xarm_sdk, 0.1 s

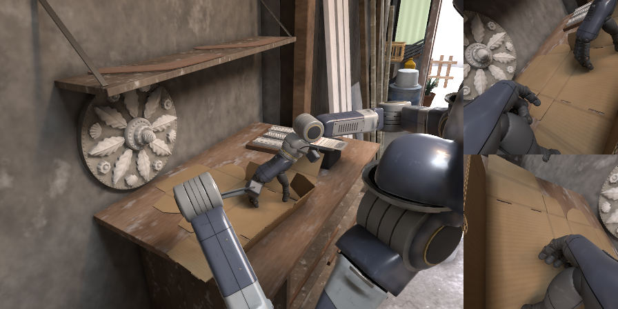R 495 -31 17, 1 1 -100, 58 82 1, 73, tips 15 2 124, 21 90 125, 4 90 125, -12 91 122, -28 93 108. L 478 216 93, 15 -21 -97, -79 56 -24, 50, tips 15 -2 125, 15 -91 126, 6 -43 74, -10 -40 66, -21 -39 59. Base. Camera -6 631 559, 63 -65 -42, -73 -68 -6
right.set_servo_cartesian([494.9, -30.8, 16.9, 179.2, -0.2, 144.8])
right.set_gripper_position(645)
right.move_thumb(15.1, 2.2, 124.2)
right.move_index(20.6, 90.1, 125.3)
right.move_middle(4.1, 90.1, 125.1)
right.move_ring(-12.4, 91.3, 121.7)
right.move_little(-27.9, 92.6, 108.0)
left.set_servo_cartesian([478.1, 215.9, 92.9, -165.8, -4.7, -126.6])
left.set_gripper_position(442)
left.move_thumb(15.3, -2.3, 124.7)
left.move_index(15.2, -91.4, 125.6)
left.move_middle(5.7, -43.1, 74.4)
left.move_ring(-10.0, -40.1, 66.1)
left.move_little(-21.0, -39.4, 59.5)
base.move(0.0, 0.0, 0.0)

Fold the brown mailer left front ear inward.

right.set_servo_cartesian([493.2, -31.7, -5.1, 179.9, -0.2, 144.7])
right.set_gripper_position(643)
right.move_thumb(15.0, 3.5, 124.4)
right.move_index(20.5, 90.1, 125.3)
right.move_middle(4.0, 91.1, 125.5)
right.move_ring(-12.4, 91.1, 121.7)
right.move_little(-27.9, 92.6, 108.2)
left.set_servo_cartesian([477.8, 216.7, 92.4, -165.8, -4.8, -126.5])
left.set_gripper_position(443)
left.move_thumb(15.3, -2.1, 124.7)
left.move_index(15.3, -91.6, 125.5)
left.move_middle(5.8, -43.1, 74.5)
left.move_ring(-10.1, -40.2, 66.6)
left.move_little(-20.7, -39.4, 59.6)
base.move(-0.1, 0.0, 0.0)
